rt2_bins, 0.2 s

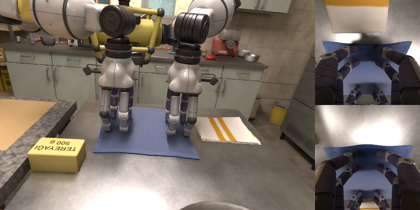R 773 -86 27, 0 0 -100, -97 24 0, 62, tips 29 -44 234, 29 44 235, -29 44 235, -29 -44 235. L 826 126 27, 0 0 -100, 97 -25 0, 61, tips 30 44 235, 29 -43 235, -29 -43 235, -29 44 235. Camera 1391 -133 388, -87 27 -42, 26 96 9

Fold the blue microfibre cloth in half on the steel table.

0 128 128 126 128 128 128 176 128 128 128 128 128 128 128 128 128 128 128 128 128 128 126 128 128 128 177 128 128 128 128 128 128 128 128 128 128 128 128
